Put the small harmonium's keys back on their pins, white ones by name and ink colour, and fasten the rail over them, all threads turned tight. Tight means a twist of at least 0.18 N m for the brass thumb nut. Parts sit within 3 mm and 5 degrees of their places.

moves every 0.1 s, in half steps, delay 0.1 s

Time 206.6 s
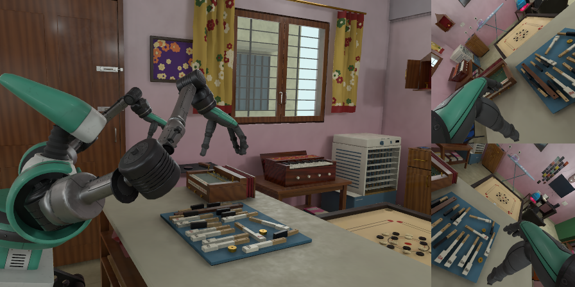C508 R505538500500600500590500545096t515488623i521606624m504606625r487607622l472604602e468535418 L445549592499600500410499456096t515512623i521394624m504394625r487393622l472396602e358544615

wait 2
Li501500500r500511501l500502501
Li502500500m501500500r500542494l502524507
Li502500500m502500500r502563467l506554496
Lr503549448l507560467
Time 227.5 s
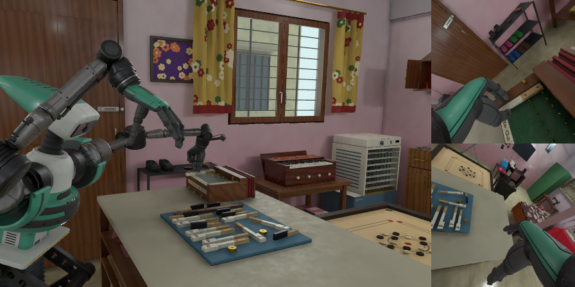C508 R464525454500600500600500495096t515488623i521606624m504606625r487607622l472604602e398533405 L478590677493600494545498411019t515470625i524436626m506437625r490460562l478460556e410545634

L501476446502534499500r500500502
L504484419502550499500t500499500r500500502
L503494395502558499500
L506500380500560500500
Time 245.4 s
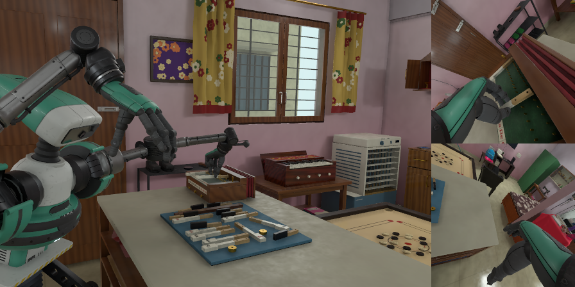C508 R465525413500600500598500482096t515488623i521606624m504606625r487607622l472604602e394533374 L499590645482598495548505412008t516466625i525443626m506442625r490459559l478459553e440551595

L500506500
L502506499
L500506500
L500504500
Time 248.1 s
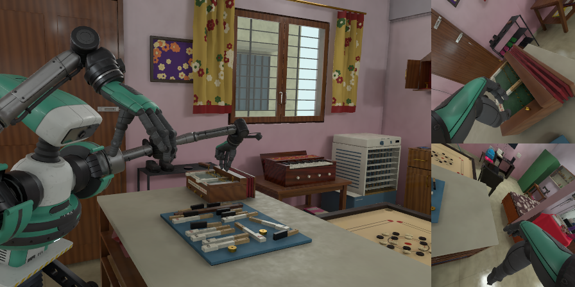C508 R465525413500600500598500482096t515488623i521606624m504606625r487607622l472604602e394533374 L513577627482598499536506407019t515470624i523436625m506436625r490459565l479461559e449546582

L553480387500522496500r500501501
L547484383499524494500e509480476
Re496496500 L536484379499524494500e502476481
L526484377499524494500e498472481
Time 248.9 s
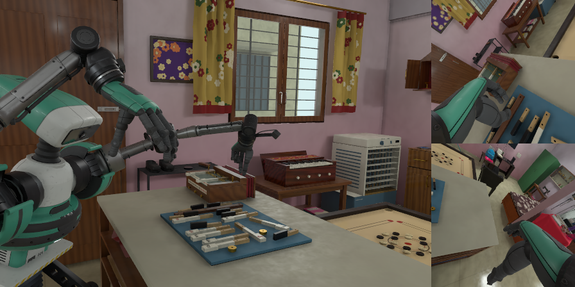C508 R465526413499600500598501482096t515488623i521606624m504606625r487607622l472604602e394533374 L528571573491599504501505400019t515470624i523436625m506436625r490460566l479461559e452536570

L480488372496522495500e494472483
L473494376496522497500e496474478
L467492378496522497500e494470474
L463492378496522497500e490458465
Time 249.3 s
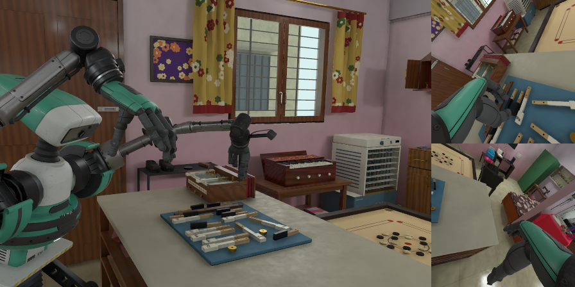C508 R465525413500600500598500482096t515488623i521606624m504606625r487607622l472604602e393532374 L523569546495600504484503401019t515470624i523436625m506436625r490460566l479461559e451530566

L455492380496520497500e485454463
L447490383496518497500e485456458
L442490386496518497500e487462458
L441490389496518497500e489472459
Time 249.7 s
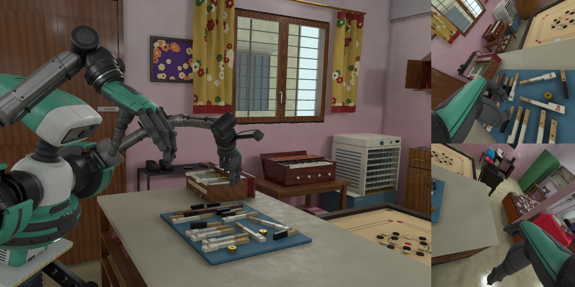C508 R465525413500600500598500482096t515488623i521606624m504606625r487607622l472604602e393532374 L514568524497600503472502404019t515470624i523436625m506436625r490460566l479461559e448523559

L439490389496518497500e488472455
L438492397497516499500e481468449
L442488410497514499500e481472454
L447490425497512499500e487484464
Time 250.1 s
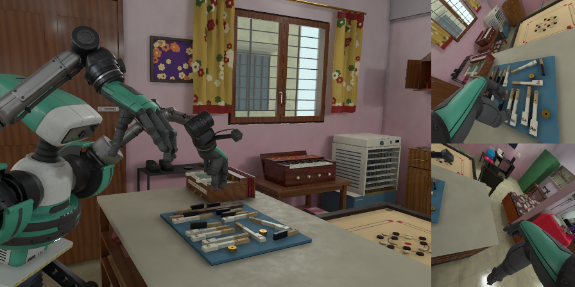C508 R465525413500600500598500482096t515488623i521606624m504606625r487607622l472604602e393532374 L501566501499600502461501408019t515470624i523436625m506436625r490460566l479461559e445516549

L462492447497510499500e493490475
L475494465498506501500
L487498482
hold
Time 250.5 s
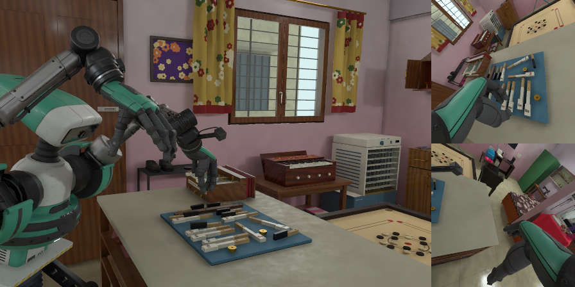C508 R465525413500600500598500482096t515488623i521606624m504606625r487607622l472604602e393532374 L494565491500600500456500410019t515470624i523436625m506436625r490460566l479461559e443514543

hold
hold
hold
hold
B502498505
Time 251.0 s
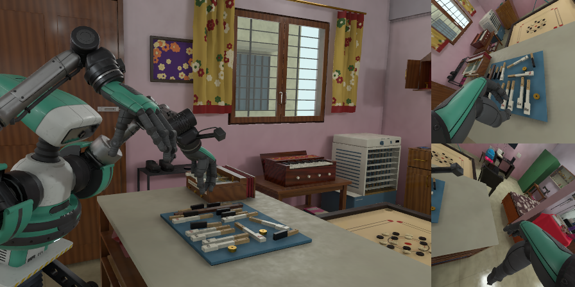C508 R465525413500600500598500482096t515488623i521606624m504606625r487607622l472604602e393532374 L494565490500600500456500410019t515470624i523436625m506436625r490460566l479461559e443514543

B506494519
B513488538
B517485550
B518484552
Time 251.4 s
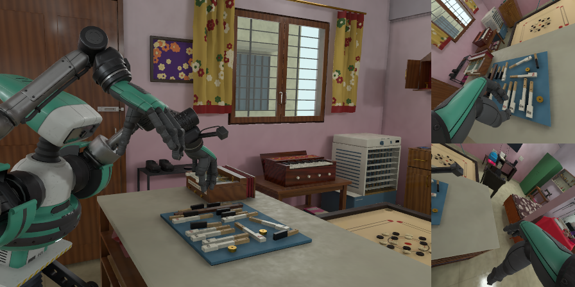C508 R473525418500600500599500489096t515488623i521606624m504606625r487607622l472604602e408532372 L496564497500600500462500407019t515470624i523436625m506436625r490460566l479461559e442514546

B515487542
B509492525
hold
hold
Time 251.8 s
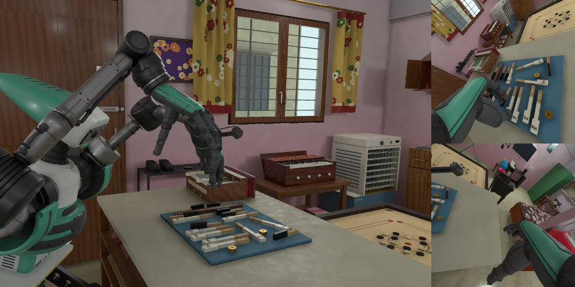C508 R486526424499600500600501500096t515488623i521606624m504606625r487607622l472604602e421532373 L501565505499600500472500404019t515470624i523436625m506436625r490460566l479461559e441514548

hold
hold
hold
hold
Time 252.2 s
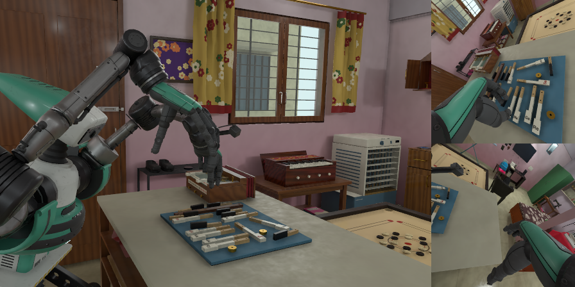C508 R485525425500600500600500500096t515488623i521606624m504606625r487607622l472604602e421532373 L499565506500600500472500404019t515470624i523436625m506436625r490460566l479461559e441514548

hold
hold
hold
hold
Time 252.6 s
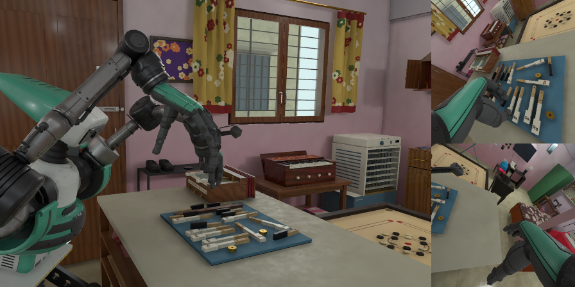C508 R485525424500600500600500500096t515488623i521606624m504606625r487607622l472604602e421532373 L500565505500600500472500404019t515470624i523436625m506436625r490460566l479461559e441514548

L503518496500490500500
L506538493500478500500
L510562489500464500500
L514578487500454500500
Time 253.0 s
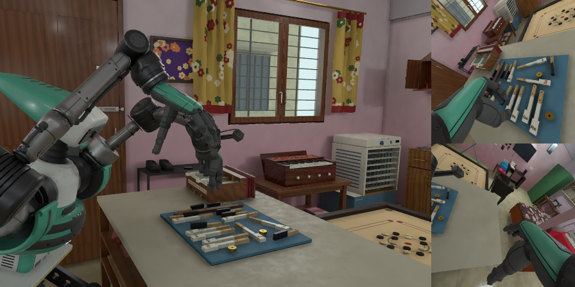C508 R485525424500600500600500500096t515488623i521606624m504606625r487607622l472604602e421532373 L500569505500600500479500402019t515470624i523436625m506436625r490460566l479461559e443516546

L515596484500444500500e537554452
L516602483499438498500e539564446
L516594483499442498500e531566454
L513578485499452498500
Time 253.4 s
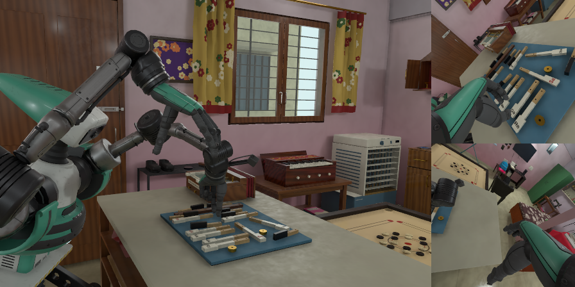C508 R485525424500600500600500500096t515488623i521606624m504606625r487607622l472604602e421532373 L503588502500600500518500402019t515470624i523436625m506436625r490460566l479461559e451527536

L508556489499466498500
Re500498500 L504538494498478501500e516544492
L501518497498488501500e513530499
Le505512502
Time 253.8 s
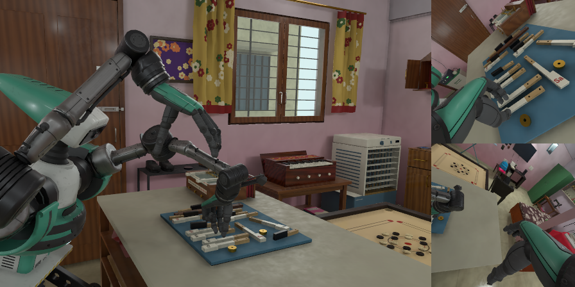C508 R485525424500600500600500500096t515488623i521606624m504606625r487607622l472604602e421532373 L505601499500600500544500410019t515470624i523436625m506436625r490460566l479461559e455538531

L500500500
hold
hold
hold
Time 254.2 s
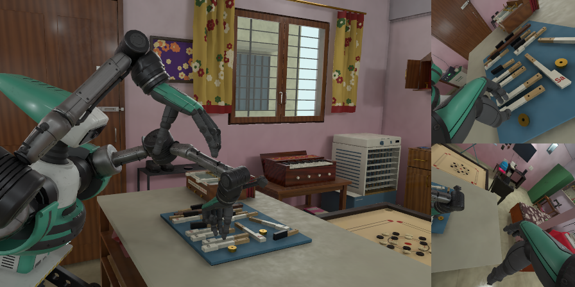C508 R485525424500600500600500500096t515488623i521606624m504606625r487607622l472604602e421533373 L506602499500600500546500411019t515470624i523436625m506436625r490460566l479461559e456540531

hold
L503514501e506518504
L506530499e508530503
L504536500
L502532499t500498500i500503500m500503500
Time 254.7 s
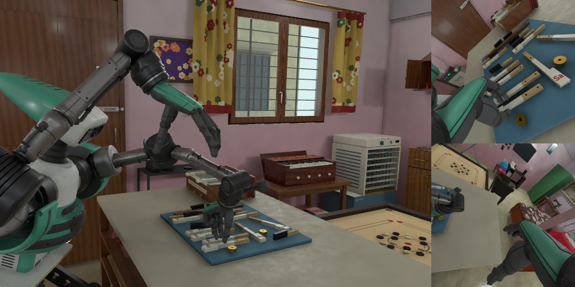C508 R485525424500600500600500500096t515488623i521606624m504606625r487607622l472604602e421532373 L506607499500600500546500411019t515470624i523436625m506436625r490460566l479461559e457544531

L500518500t500496500i500505500m500505500
Li500505500
Lt500497500i500506500m500505500
Lt500501500i500506500m500505500
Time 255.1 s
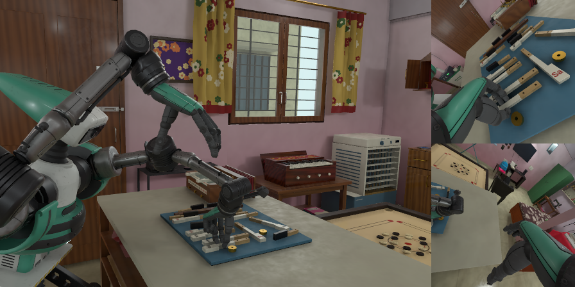C508 R485525424500600500600500500096t515488623i521606624m504606625r487607622l472604602e421532373 L506609499500600500546500411012t515467624i524441626m506441625r490460566l479461559e457545531

Li500502500m501500500
Lt500494499i500502499m500501499r500500499
Lt501491498r500500497l500499498
L500496500i499502499m500503499l501500497
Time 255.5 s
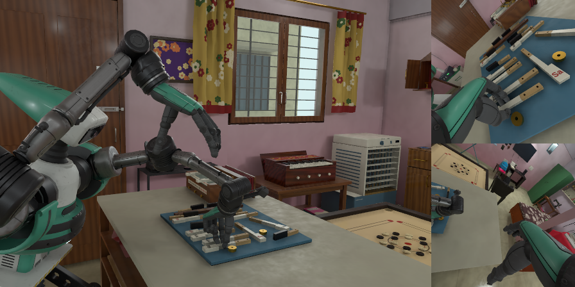C508 R485525424500600500600500500096t515488623i521606624m504606625r487607622l472604602e421532373 L506609499500600500546500411010t515467624i524443626m506442625r490460565l479461559e457545531

L499480503500502500500i499504499r500500497l501500497
L496458511r500500497l500500498
L493440537500508500500l500499498e490450536
L490432564500514500500e482430555
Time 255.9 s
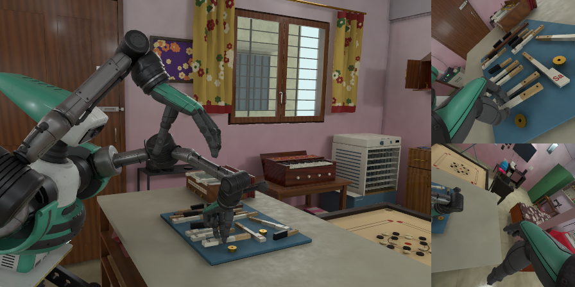C508 R485525424500600500600500500096t515488623i521606624m504606625r487607622l472604602e421532373 L506603500500600500544500410009t515467624i524443626m507442626r491460561l479461555e457543532

L485438591501520502500r499499498l500499498e472432586
L481446610501522502500e461434600
L480458622501522502500e454440599
L480462627501520502500e447452603
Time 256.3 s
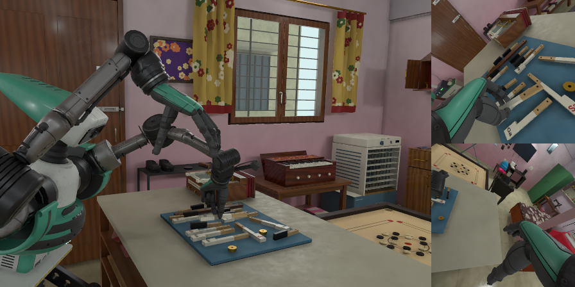C508 R485525424500600500600500500096t515488623i521606624m504606625r487607622l472604602e421532373 L503591521500600500531500405009t515467624i524443626m507442626r490459559l478459553e451529549

L478470627501518502500e445472603
L479476629501518502500e445492603
L479482629502514504500e444508602
L482484630502512504500e439512595
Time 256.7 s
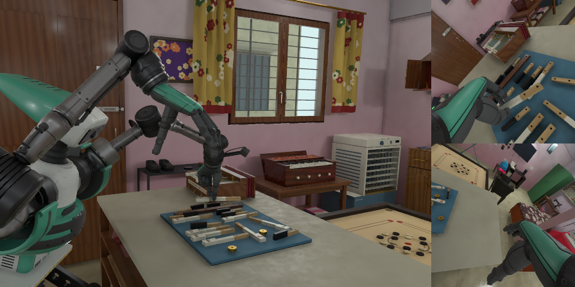C508 R485525424500600500600500500096t515488623i521606624m504606625r487607622l472604602e421533373 L498585547499600499517500401009t515467624i524443626m507442626r490459559l478459553e440522571

L479486629501510502500e439514582
L479488629501508502500e439532582
L479490629e444552579
L480492631501502502500e446560572
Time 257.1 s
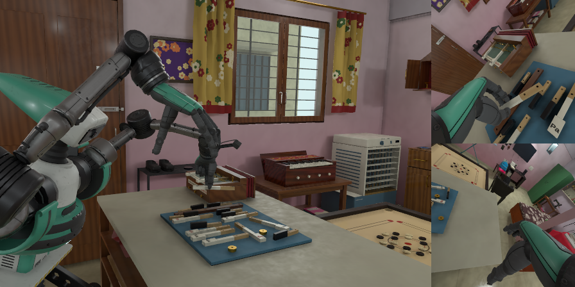C508 R485525424500600500600500500096t515488623i521606624m504606625r487607622l472604602e421532373 L494583574497600499510499401009t515467624i524443626m507442626r490459559l478459553e427527590

L480494631501500502500e448558560
L480494631503496501500e452558549
L478496632504494503500e458552537
L478500632502492504500e467550529
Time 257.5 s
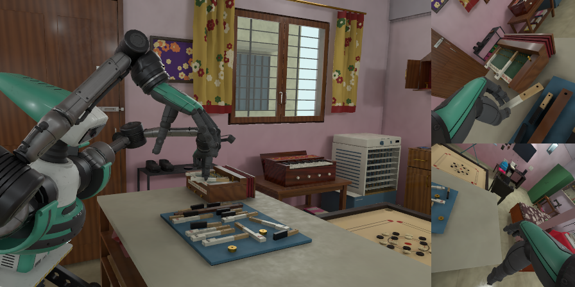C508 R485525424500600500600500500096t515488623i521606624m504606625r487607622l472604602e421532373 L490582602496600499511499401009t515467624i524443626m507442626r490459559l478459553e415539603

L480500631501490502500e468538522
L480502631501486502500
L480502631503484501500
L478504632503482501500
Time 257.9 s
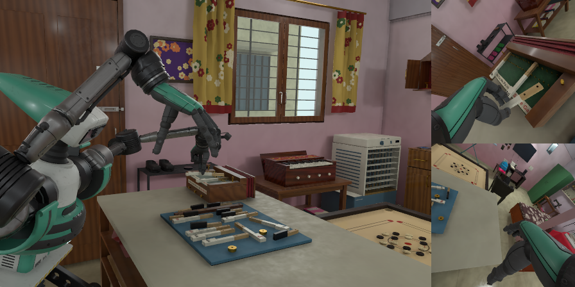C508 R485525424500600500600500500096t515488623i521606624m504606625r487607622l472604602e421532373 L485582633494600498520499402009t515467624i524443626m507442626r490459559l478459553e408548608

L480506631502480499500
L482508626501478502500
L484508611501480502500
L486508593502482499500
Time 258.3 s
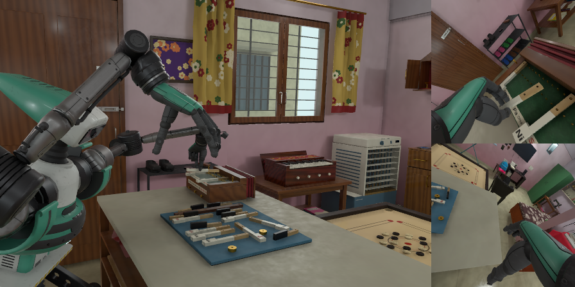C508 R485525424500600500600500500096t515488623i521606624m504606625r487607622l472604602e421532373 L480584658492600496533499406009t515467624i524443626m507442626r490459559l478459553e413548607

L490506569504484498500
L495502546502488499500
L499500522502494499500
hold
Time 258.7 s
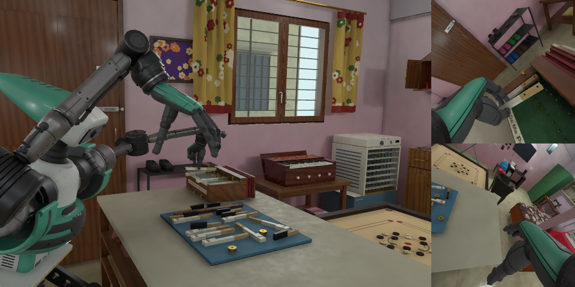C508 R485525424500600500600500500096t515488623i521606624m504606625r487607622l472604602e421532373 L478585669493600496541499409009t515467624i524443626m507442626r490459559l478459553e418547604

hold
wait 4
L500498500
hold
L505504502
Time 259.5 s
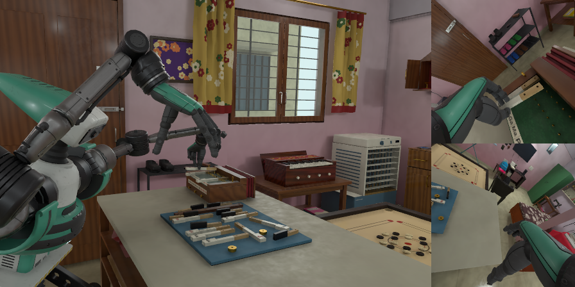C508 R485525424500600500600500500096t515488623i521606624m504606625r487607622l472604602e421532373 L479585669493600497541500409009t515467624i524443626m507442626r490459559l478459553e419547604

L510510506502498499500
L511510508
L509508505503498501500
L505506502
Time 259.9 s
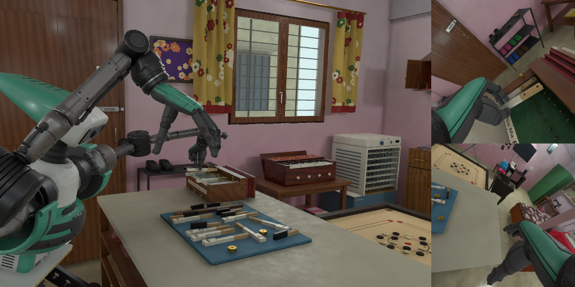C508 R485525424500600500600500500096t515488623i521606624m504606625r487607622l472604602e421532373 L480587670494600498542500409009t515467624i524443626m507442626r490459559l478459553e422548603

L501506502t502494499i499504498m499504498r500499500
L499504503
L499504503
L498506501
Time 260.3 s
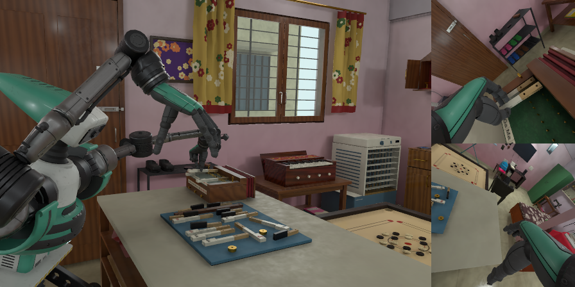C508 R485525424500600500600500500096t515488623i521606624m504606625r487607622l472604602e421532373 L481588671493600498542501409009t516468625i524443625m506443625r490459559l478459553e423548602

L498506501t501493498m500502499
L500506500500498500500
L501506497
L501506497
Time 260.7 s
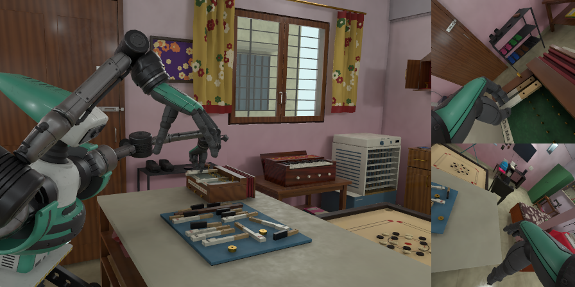C508 R485525424500600500600500500096t515488623i521606624m504606625r487607622l472604602e421532373 L481590671493600498543501410009t516468625i524443625m506443625r490459559l478459553e423549602

L500504500
L500502500
hold
hold
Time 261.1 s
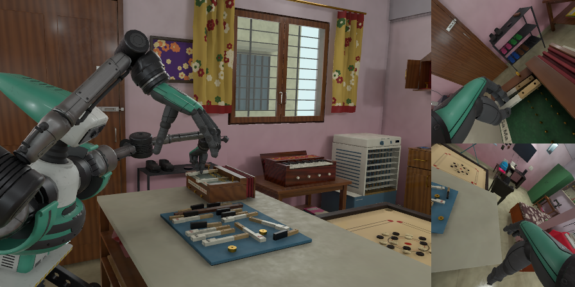C508 R485525424500600500600500500096t515488623i521606624m504606625r487607622l472604602e421532373 L481591671493600498543501410009t516468625i524443625m506443625r490459559l478459553e423549602

Lt500494498
hold
hold
hold
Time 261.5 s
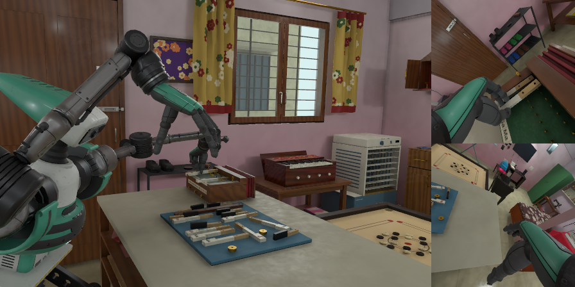C508 R485525424500600500600500500096t515488623i521606624m504606625r487607622l472604602e421532373 L481591671493600498543501410009t516468624i524443625m506443625r490459559l478459553e423549602

L498496501495502503500
L499490503492504506500
L502484504489506510500
L500484500489506510500
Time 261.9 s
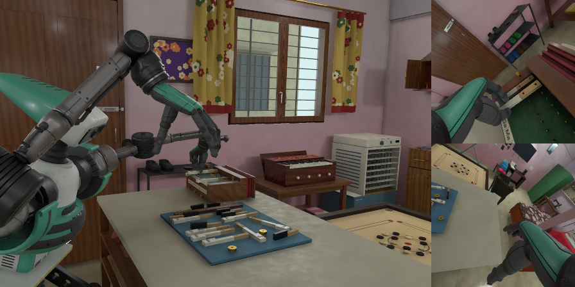C508 R485525424500600500600500500096t515488623i521606624m504606625r487607622l472604602e421532373 L481589672489599493541498409009t516468624i524443625m506443625r490459559l478459553e430549598

L500492496493506508500e553510457
L498496496e524506480
hold
hold
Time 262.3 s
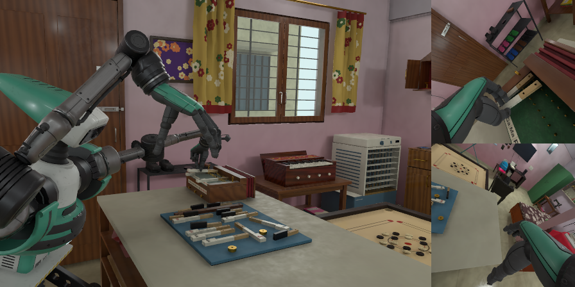C508 R485525424500600500600500500096t515488623i521606624m504606625r487607622l472604602e421533373 L481588671485598490539497408009t516468624i524443625m506443625r490459559l478459553e437551592

Lt499493499m500501500
L500500500
hold
hold
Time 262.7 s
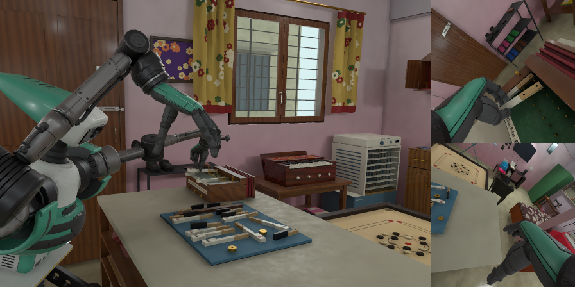C508 R485525424500600500600500500096t515488623i521606624m504606625r487607622l472604602e421532373 L481588671485598490539497408009t514467625i524443625m506442626r490459559l478459553e437551592

L496492500e473486522
L489488496
hold
L495498498t501493498m500503499
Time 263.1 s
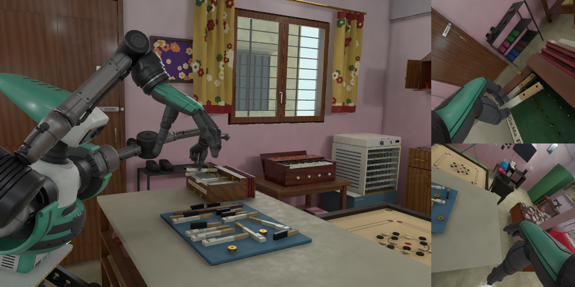C508 R485525424500600500600500500096t515488623i521606624m504606625r487607622l472604602e421532373 L479587670485598490539497408009t514467625i524443625m506442626r490459559l478459553e432548596

hold
hold
hold
L497498499 B499501500
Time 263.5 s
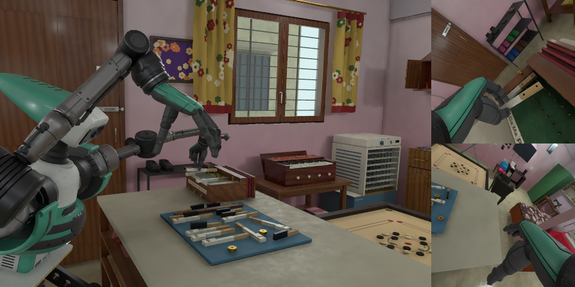C508 R485525424500600500600500500096t515488623i521606624m504606625r487607622l472604602e421532373 L479587670485598490539497408009t515467625i524443625m506442626r490459559l478459553e430548597

L498498496 B498502499
L497498495 B497504498
L499500494500498500500 B497506497
L500500491 B495508496
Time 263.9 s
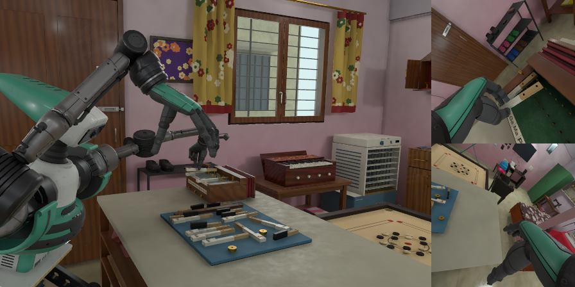C508 R484525425500600500600500499096t515488623i521606624m504606625r487607622l472604602e420532373 L479587670485598490538497408009t515467625i524443625m506442626r490459559l478459553e428547599

L501500488500498500500 B494510495
L499498487 B493511495
L496498486499498498500 B493512494
L498500486497496499500 B492512494
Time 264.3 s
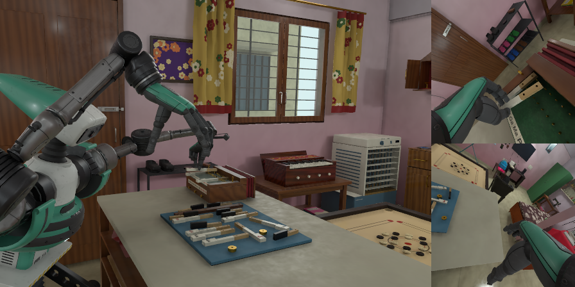C508 R481525428500600500600500498096t515488623i521606624m504606625r487607622l472604602e417532377 L479587670486599491538497408009t515467625i524443625m506442626r490459559l478459553e425547604

L499500483498496501500 B492513493
L500500482 B491514493
L500498482500498500500 B491514493
L499500485500496500500 B491514493
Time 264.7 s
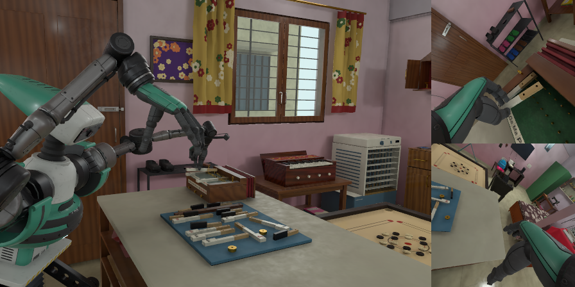C508 R476525431500600500600500496096t515488623i521606624m504606625r487607622l472604602e411532381 L479587670485598490538496408009t515467625i524443625m506442626r490459559l478459553e421546609

L498498486 B492513493
L499498485500498500500 B492513494
L499498485500498500500 B492512494
L499500485500498500500t502493498i500503500 B493511494
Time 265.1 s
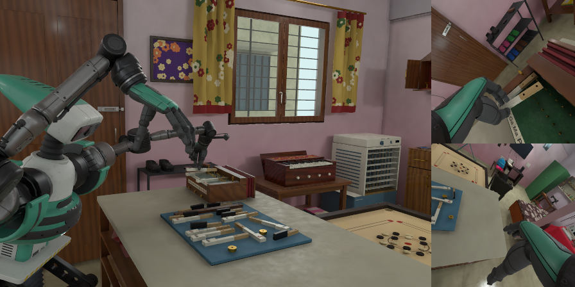C508 R472525434500600500600500494096t515488623i521606624m504606625r487607622l472604602e405532386 L479587670486598490539497408009t515467625i524443625m506442626r490459559l478459553e419546615

L499500487 B494510495
L499498489500498500500 B495508496
L500498491 B496507497
L501498493 B497505498
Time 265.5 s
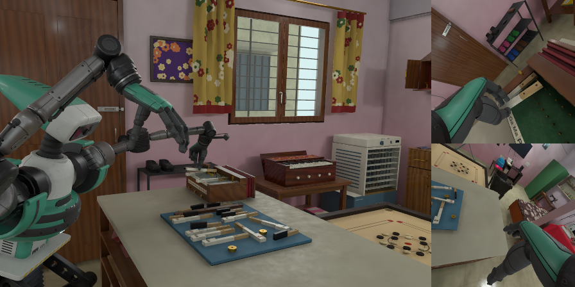C508 R468525437500600500600500492096t515488623i521606624m504606625r487607622l472604602e401532390 L479587670486599490539497408009t516467625i524442626m506442626r490459559l478459553e417546619

L500500496 B498503498
hold
L499498498
hold
